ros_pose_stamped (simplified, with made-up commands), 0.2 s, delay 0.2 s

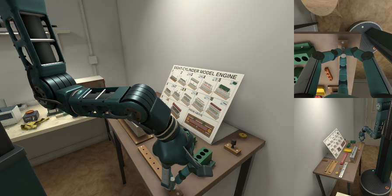R 99 -360 52, 0 0 -100, -37 93 0, 10, tips 0 -12 152, 12 7 152, -13 7 152. Base. Camera -158 -415 395, 85 38 -37, 38 -92 -7
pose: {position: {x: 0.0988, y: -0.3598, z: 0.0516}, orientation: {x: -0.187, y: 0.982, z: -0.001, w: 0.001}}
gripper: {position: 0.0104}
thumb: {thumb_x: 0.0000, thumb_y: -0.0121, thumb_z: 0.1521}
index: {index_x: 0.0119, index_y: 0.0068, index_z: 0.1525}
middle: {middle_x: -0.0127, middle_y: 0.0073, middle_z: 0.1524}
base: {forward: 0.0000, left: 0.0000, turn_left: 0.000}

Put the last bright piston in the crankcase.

pose: {position: {x: 0.1111, y: -0.3477, z: 0.1076}, orientation: {x: -0.222, y: 0.975, z: -0.002, w: 0.001}}
gripper: {position: 0.0000}
thumb: {thumb_x: 0.0000, thumb_y: -0.0034, thumb_z: 0.1483}
index: {index_x: 0.0007, index_y: 0.0003, index_z: 0.1464}
middle: {middle_x: -0.0017, middle_y: 0.0009, middle_z: 0.1462}
base: {forward: 0.0002, left: 0.0000, turn_left: 0.000}
